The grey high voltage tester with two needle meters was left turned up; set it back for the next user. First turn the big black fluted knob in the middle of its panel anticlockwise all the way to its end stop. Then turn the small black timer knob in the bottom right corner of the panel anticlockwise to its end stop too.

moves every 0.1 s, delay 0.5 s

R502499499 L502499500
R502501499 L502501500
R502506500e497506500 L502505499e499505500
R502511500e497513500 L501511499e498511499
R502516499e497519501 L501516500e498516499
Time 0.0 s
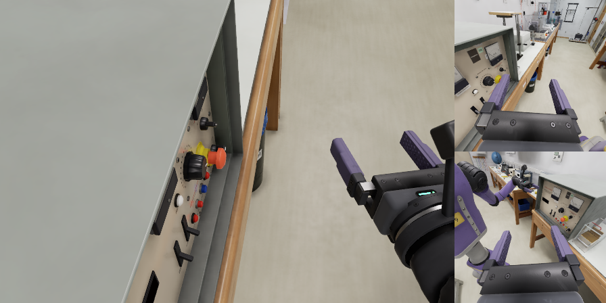C547 R609560407437512423422482560068e678579411 L534578327482507598598510518068e591604274

R502521499e497522500 L502520500e499520500
R502525500e498524500 L502524500e501522501
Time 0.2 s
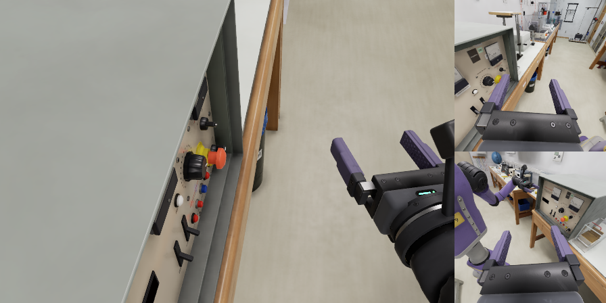C547 R609561407437512423422482560068e678579411 L534578327482507598598510518068e591604274

R502525500e498524500 L502525500e501522501
R502522500e498523500 L502522499e500521500
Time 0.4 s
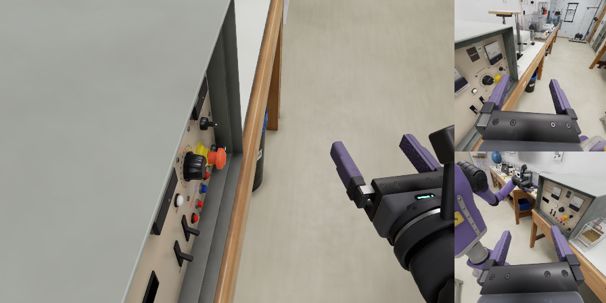C547 R610563407437512423422482560068e678582411 L534581327482507598598510518068e591606274

R502520499e498522501 L502520499e498520500
R502520499e498522501 L501519500e498520500
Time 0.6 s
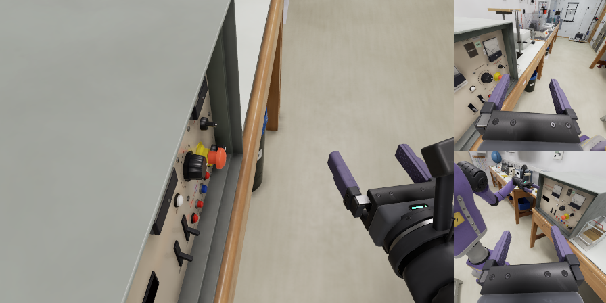C547 R609568407437512423422482560068e678587411 L534586327482507598598510518068e591611274

R502520499e498522501 L501520500e498520500
R502521499e498522501 L502520500e499520500
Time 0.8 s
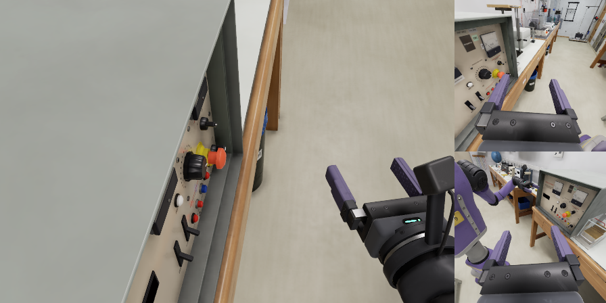C547 R609575407437512423422482560068e678593411 L534593327481507598598510518068e592616274

R502521500e498522501 L502520499e499520501
R502520500e498521501 L502520499e499520501
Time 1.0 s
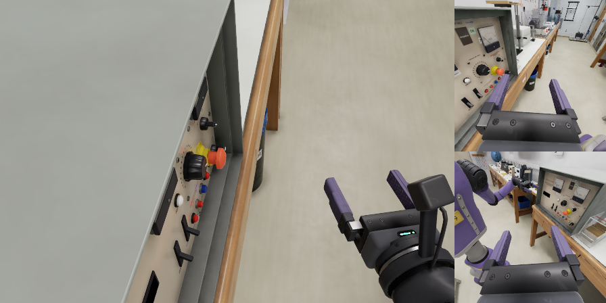C547 R609579407437512423422482560068e678598411 L534596327482507598598510518068e592620274

R501520499e498521501 L502520500e499520501
R501519499e498521501 L502519500e498519500
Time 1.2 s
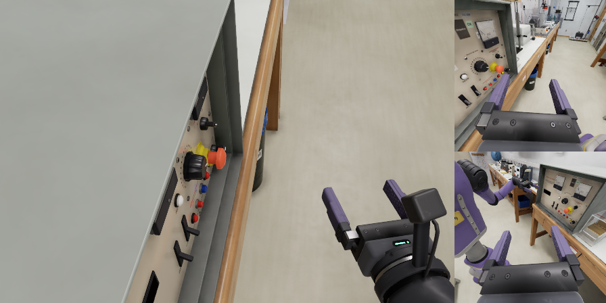C547 R609583407437512423422482560068e678603411 L534601327482507598598510518068e592625274

R502519500e498521501 L502519500e498519500
R502519500e498521501 L502519500e498519501
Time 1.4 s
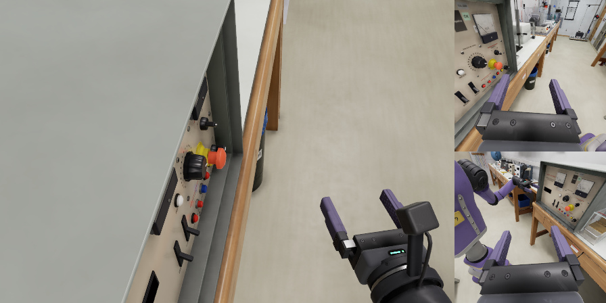C547 R610588407437512423422482560068e678608411 L534606327481507598598510518068e592629274

R502520499e498521501 L501519500e499519501
R502518499e498521501 L501517499e498518500
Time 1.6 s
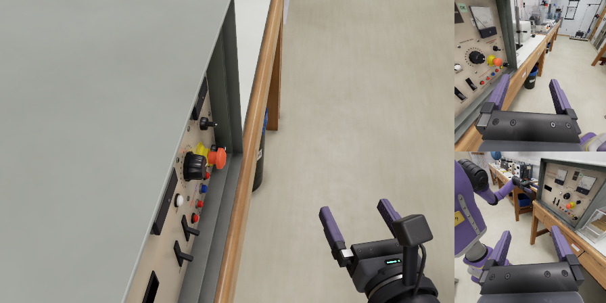C547 R609593407437512423422482560068e678613412 L534610327481507598598510518068e592634274

R502516499e498520502 L502516499e498518500
R502513499e497518503 L502513500e497517499
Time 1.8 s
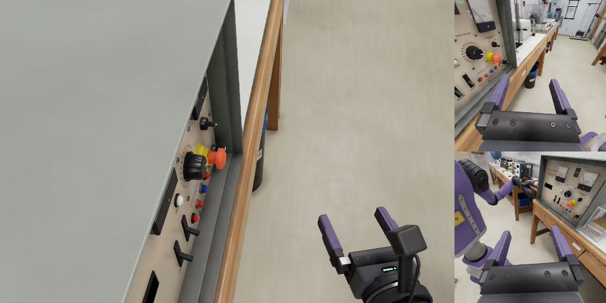C547 R609597407437512423422482560068e678618412 L534615327482507598598510518068e592638274

R502509499e497513502 L502509500e497512499
hold
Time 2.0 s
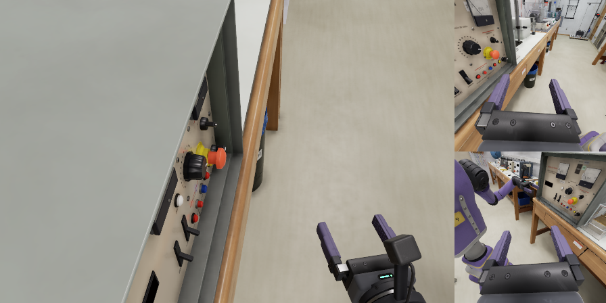C547 R609602407437512423422482560068e678623412 L534619328481507598598510518068e592643274

hold
hold
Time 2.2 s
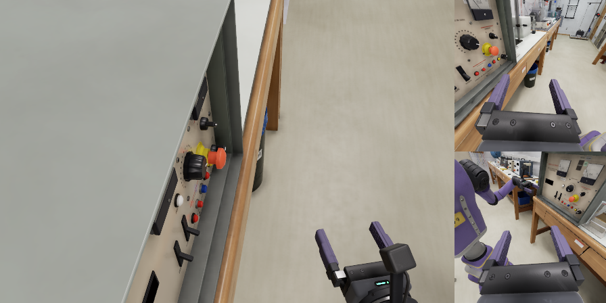C547 R609605407437512423422482560068e677627413 L534623327481507598598510518068e592647274

hold
hold
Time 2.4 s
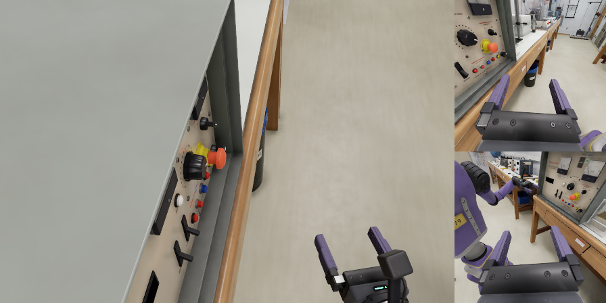C547 R609608407437512423422482560068e677630413 L534625327481507598598510518068e591650274

L501500500500500501500
L500501501498500503500
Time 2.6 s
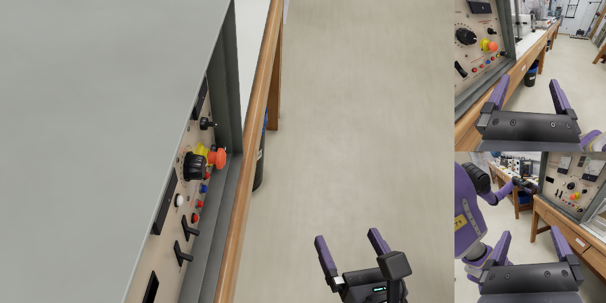C547 R610608407437512423422482560068e677630413 L534625327482507598598510518068e591650274

L498504504496500508500
L495507508493500513500
L492510511489500519500
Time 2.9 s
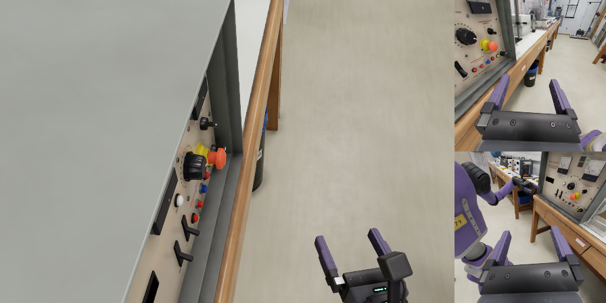C547 R610608407437512423422482560068e677630413 L534625327481507598598511518068e591650274

L490512513485500525500
L488514515482501530500e488502509
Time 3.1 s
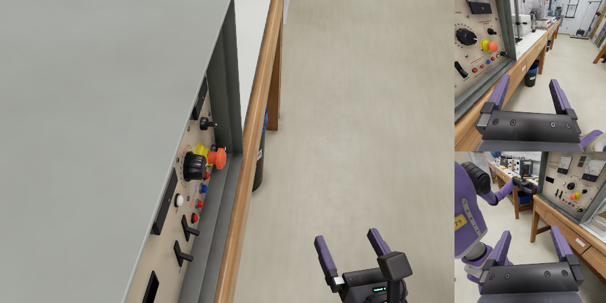C547 R610608407437512423422482560068e677630413 L534626328481508598598513518068e591650274

L487515517479503535500e486503512
L484515518476505540500e485500511
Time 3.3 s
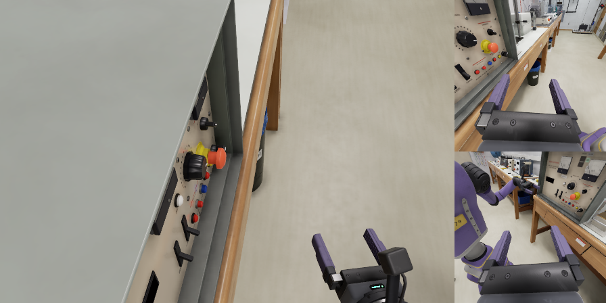C547 R610608407437512423422482560068e677630413 L533627329481511598596523517068e590650275

L482514517472507545500e484498511
L480512517469508549500e484498512
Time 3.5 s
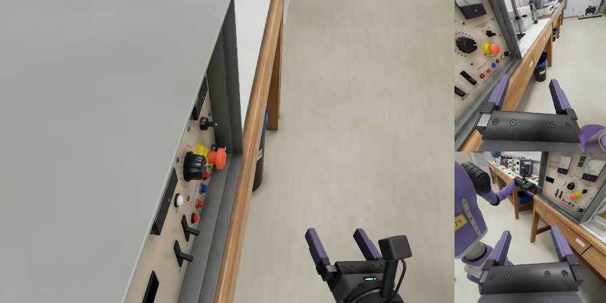C547 R609608407437512423422482560068e677630413 L530630333478517596590542513068e588650275

L479509517466510553500e483497513
L478505516462513555500e482495513
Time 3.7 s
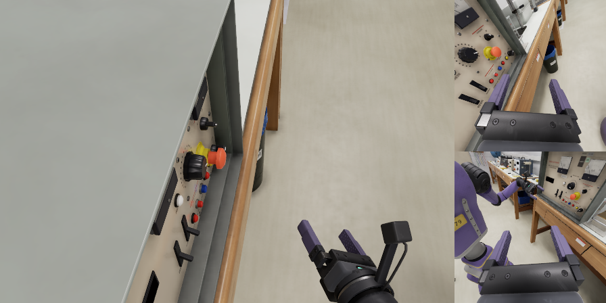C547 R609608407437512423422482560068e677631413 L526635338474527593570571499068e585650278

L479501519457517556500e479492514
L484499526451522556500e474487516
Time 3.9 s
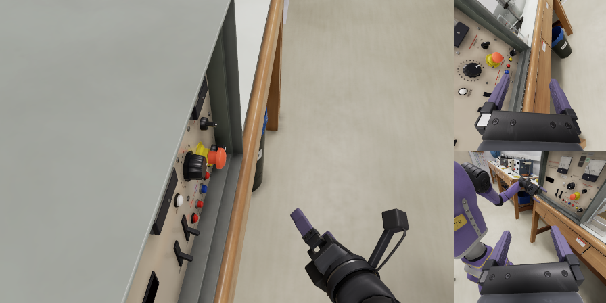C547 R609608407437512423422482560068e677631413 L523637341469534589549586484068e582650281

L488497530447525553500e472483517
L489494526446525551500e473479516
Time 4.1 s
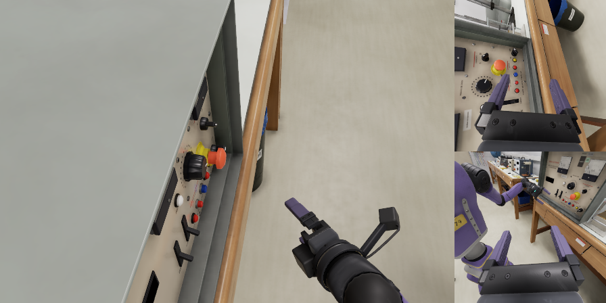C547 R609608407437512423422482560068e677631413 L516640346458542580500588453068e579650283

L487490517445523550500e477477512
L486486509444520549500e480476510
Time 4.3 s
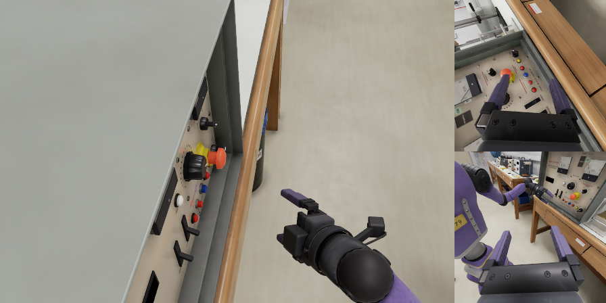C547 R609608407437512423422482560068e677631413 L513640349452547574468569435068e574648286

L485482503444517546500e483476508
L485479498445514542500e485477506
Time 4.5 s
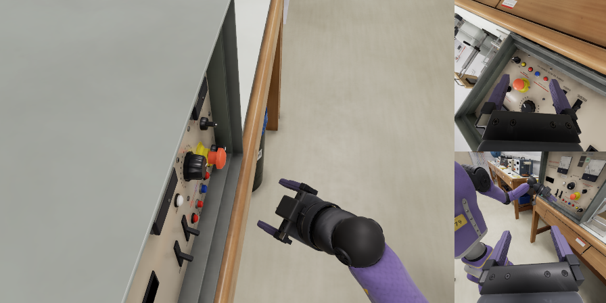C547 R609608407437512423422482560068e677631413 L510640356444552564435521427068e568644290

L486476493447511539500
L488475490451507536500
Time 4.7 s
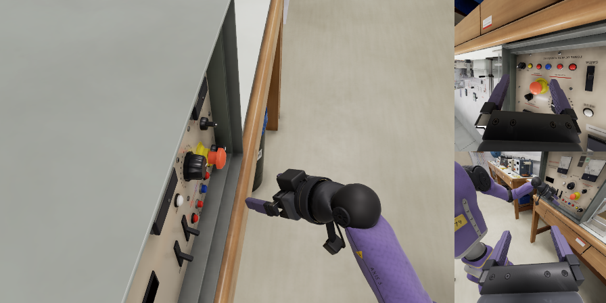C547 R609608407437512423422482560068e677631413 L507638361434553553426465442068e563639292

L490476489455504531500
L492479489460501526500e496487500
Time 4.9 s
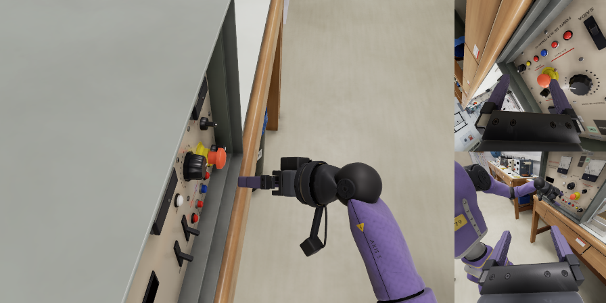C547 R609608407437512423422482560068e677631413 L503635362422547542441423476068e560634294

L494481489466500522500e497487499
L497484490472499518500e498491499
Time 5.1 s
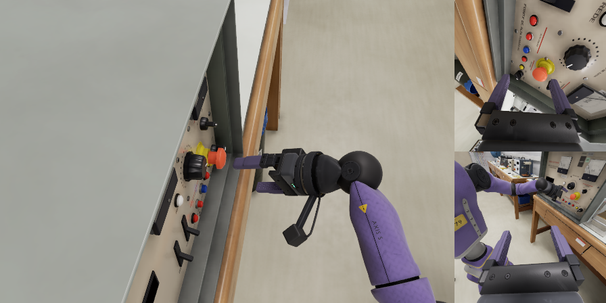C547 R609608407437512423422482560068e677631413 L499630361412536532468407516068e557629294

L499488492478498514500e498495501
L499491495485498510500
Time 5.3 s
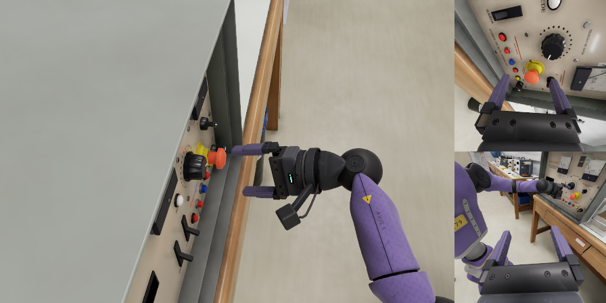C547 R609608407437512423422482560068e677631413 L497625359406523525492413548068e556625293

L500494497492499505500
L502497498497500502500
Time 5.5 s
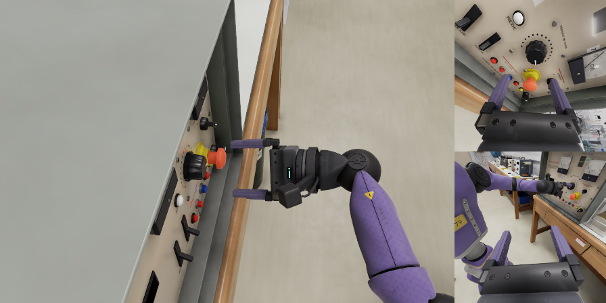C547 R609608407437512423422482560068e677631413 L495621357403512520506429570068e555621292

hold
hold
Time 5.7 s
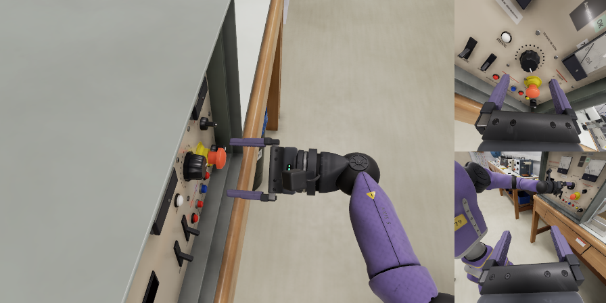C547 R609608407437512423422482560068e677631413 L494618355402504518512443581068e555619292

hold
hold
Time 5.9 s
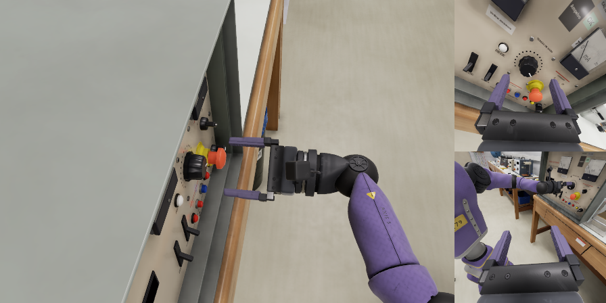C547 R609608407437512423422482560068e677631413 L494617354401500517514449585068e555619292

hold
L503498499
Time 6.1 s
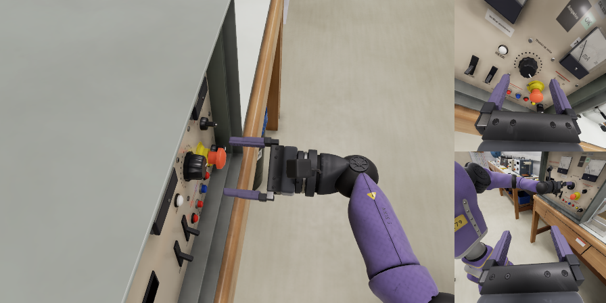C547 R609608407437512423422482560068e677631413 L494617354401500517514450585068e555619291

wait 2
L502499499
hold
L501499499500500500494
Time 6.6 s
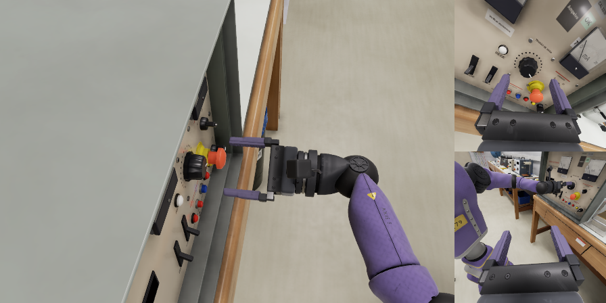C547 R609608407437512423422482560068e677631413 L494617354401500517514450585068e555619291

L494502501
L485506503500500500487
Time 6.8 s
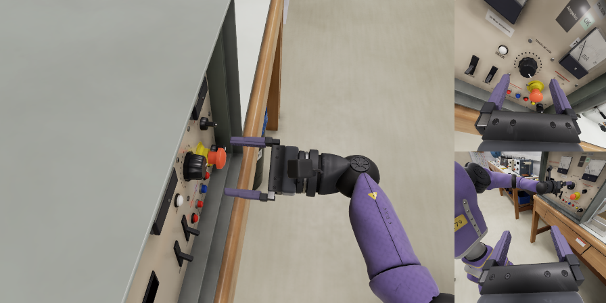C547 R609608407437512423422482560068e677631413 L494617354401500517514450585068e555619291

L480506504
L479504504500501500495
L483501502
L488499501500500500497
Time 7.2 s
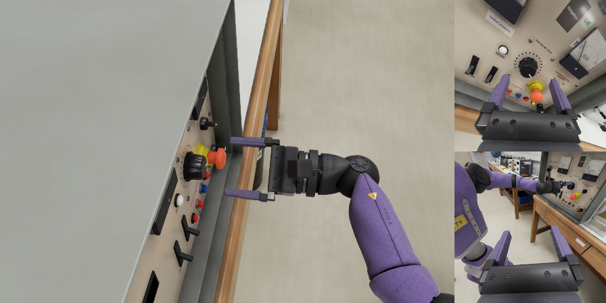C547 R610608407437512423422482560068e677631413 L493617354401500517514450585062e555619292

L492499501
L496499501
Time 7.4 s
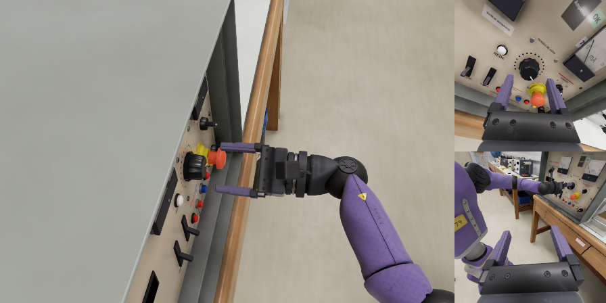C547 R609608407437512423422482560068e677631413 L488619355401500517514450585055e555621295

hold
hold
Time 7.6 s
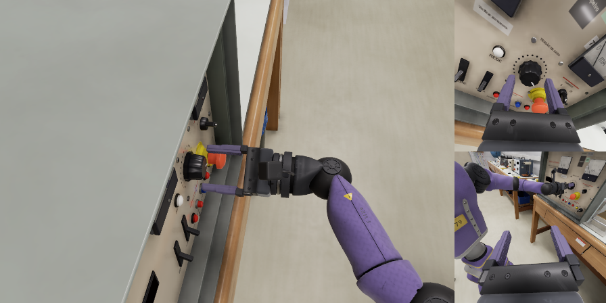C547 R609608407437512423422482560068e677631413 L483619356402500517515450585050e554622297

L502499499500500500489
hold
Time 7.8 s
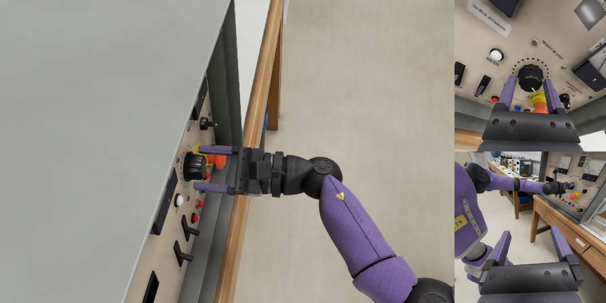C547 R609608407437512423422482560068e677631413 L481619357401500517514450585047e554623298

L502499499501500500494
L502499499511500499500
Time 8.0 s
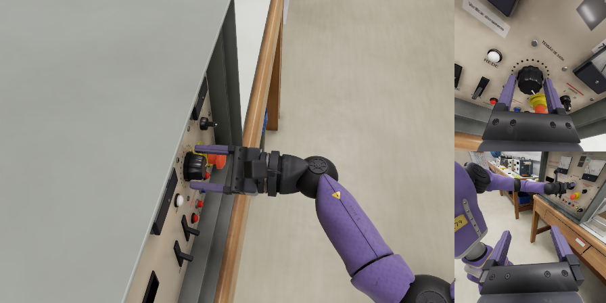C547 R609608407437512423422482560068e677631413 L480619357401500517514450585047e554623299

L502499499523500497500
L502499500535500495500
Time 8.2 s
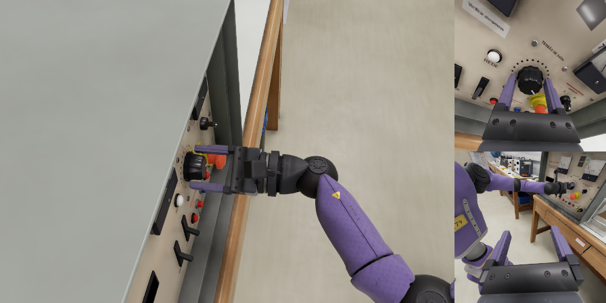C547 R610608407437512423422482560068e677631413 L480619357401500517514450585039e554623299

L502499500545500494500
L502499500549500493500
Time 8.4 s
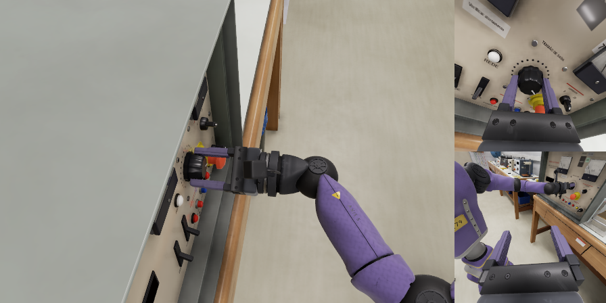C547 R609608407437512423422482560068e677631413 L480619357401500517514449585039e554623299

L502499500549500493500
L502499500550500493500
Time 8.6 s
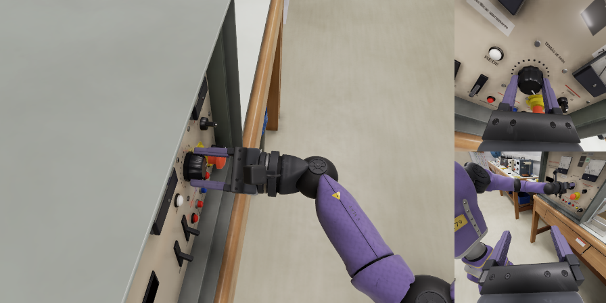C547 R610608407437512423422482560068e677631413 L480619357401500517513436575039e554624299

L502499499550500493500
L502499500550500493500
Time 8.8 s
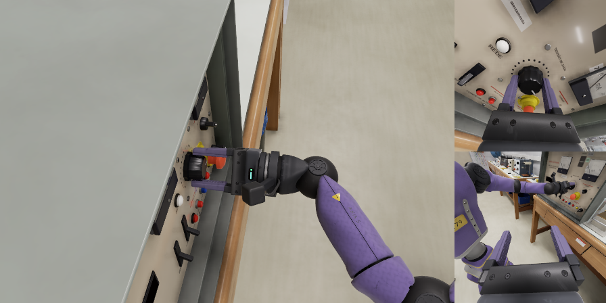C547 R609608407437512423422482560068e677631413 L480619357401500517507409541039e555626300

L502499500550499493500e507517516
L502499500550499492500
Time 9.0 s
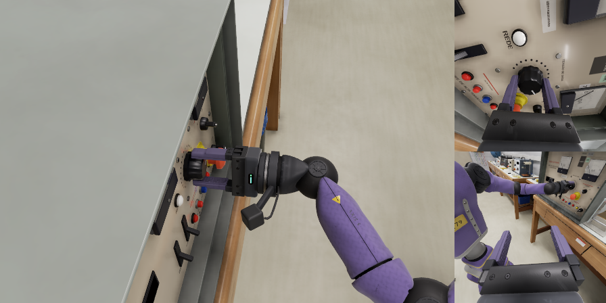C547 R610608407437512423422482560068e677631413 L480619357402500517500400505039e556630301

L502499500550499492500
L502499500549499493500
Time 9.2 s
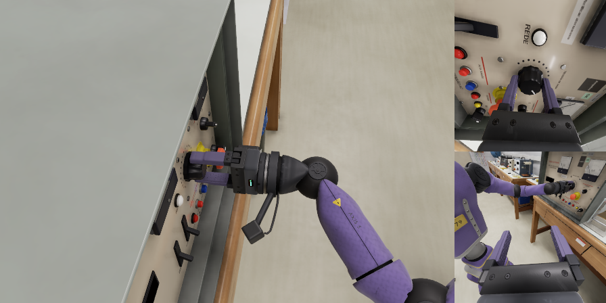C547 R610608407437512423422482560068e677631413 L480619357402500518494406467039e557633303

L502498500549499493500
L502498499550499492500
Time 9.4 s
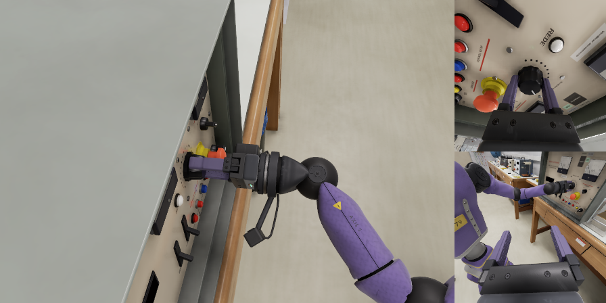C547 R610608407437512423422482560068e677631413 L480619357402500518489420441039e559637305

L502498499550499492500
L502498499550499492500
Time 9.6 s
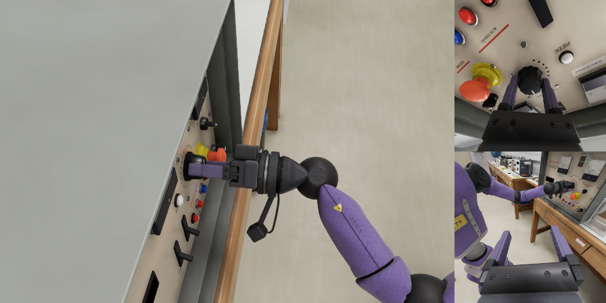C547 R609608407437512423422482560068e677631413 L480619357402500518485448416039e561641309

L502498499550499492500
L502498499550499492500
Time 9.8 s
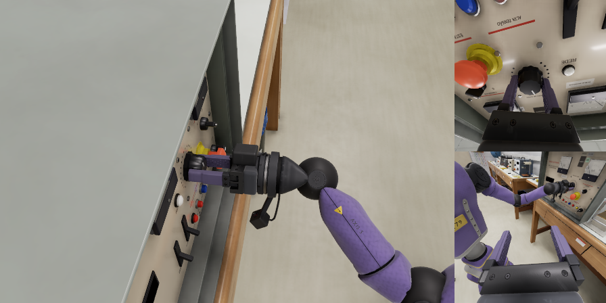C547 R610608407437512423422482560068e677631413 L480619357402500518483484403039e564645314

L502498499549499492500
R502499499 L502499499549499492500
